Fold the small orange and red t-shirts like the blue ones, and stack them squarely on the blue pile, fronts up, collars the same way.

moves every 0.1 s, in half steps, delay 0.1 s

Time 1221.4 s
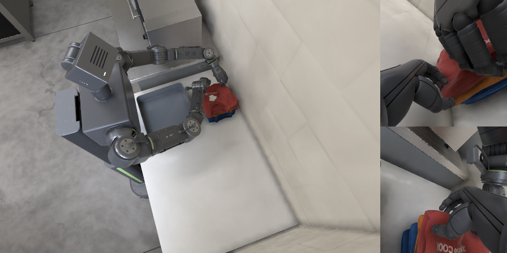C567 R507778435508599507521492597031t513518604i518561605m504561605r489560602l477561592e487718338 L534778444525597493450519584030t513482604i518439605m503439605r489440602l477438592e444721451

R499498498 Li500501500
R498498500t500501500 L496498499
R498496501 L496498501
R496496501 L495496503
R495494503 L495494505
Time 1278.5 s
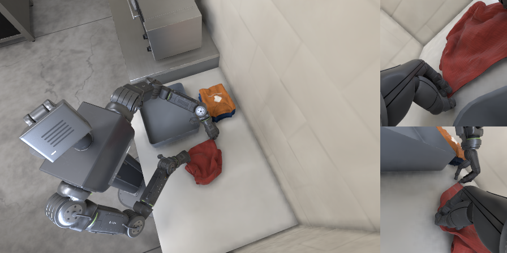C567 R477798328507600506572491569000t512533606i518541605m503541606r490538603l477540592e426745242 L519797358511598483446521582008t513482604i518462604m504461605r489462603l477460592e438732405

Rt503526489i498488494m501494496 L499508496t501477494i498508496m500504497
Rt503528487i498486493m501493496 Lt502480494i499510496m500505498
Rt503526488i497487494 Li498509496m500505498
Lt502487495
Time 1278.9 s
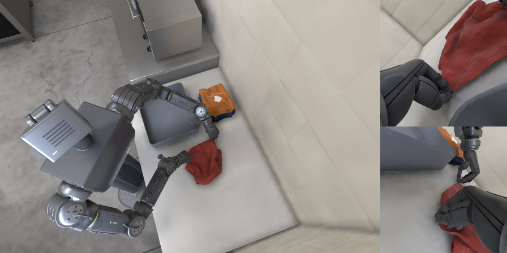C567 R478798328506600506572491569000t513536605i518541605m504541605r490538603l477540592e426745242 L519798358511598482447521582000t512469602i517463604m503464603r490462603l477460592e438733405

Lt503485495m501504499
Lt503484494
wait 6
R496500499 L498498500
R496498499 L498496500
R498492500 L498490500
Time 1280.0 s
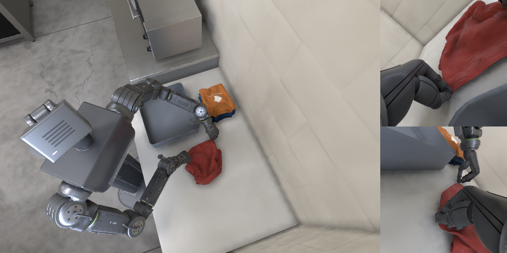C567 R478798327506600506572491569000t513536605i519541605m505542605r490538603l477540592e426745242 L519797358512598482447521582000t511468602i518464603m503465604r490462603l477460592e437733405

R498486500 L499482498
R498478500 L497476497
R496474499 L497474497
R496474499 L496474499
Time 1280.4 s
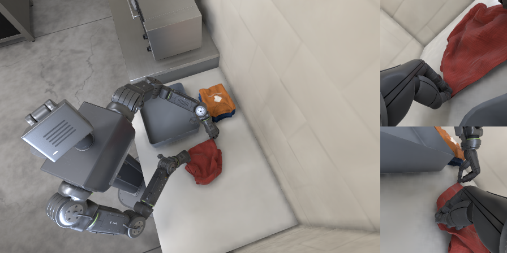C567 R478795328506600506572492569000t513536605i519541605m505542605r490538603l477540592e426745241 L519795357512598482446521582000t511468602i518464603m503465604r490462603l477460592e437732406

R496476499 L498476500
R499484498 L498482500
R499490498 Li499506497m501500498r500496500l500496500
hold
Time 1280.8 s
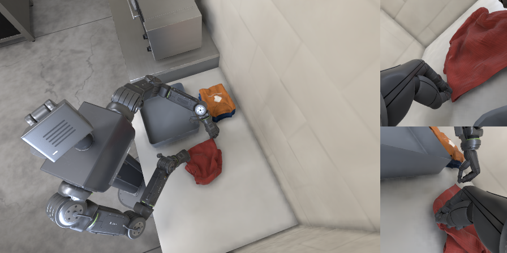C567 R477792328506600506572492569000t513536605i519541605m505542605r490538603l477540592e427744241 L519792357512598482447521582000t511467602i518464603m503465604r490462603l477460592e437730408

hold
Lt502495498i497502499m500500499
Lt501504502i497498501m500498501
Lt501505502
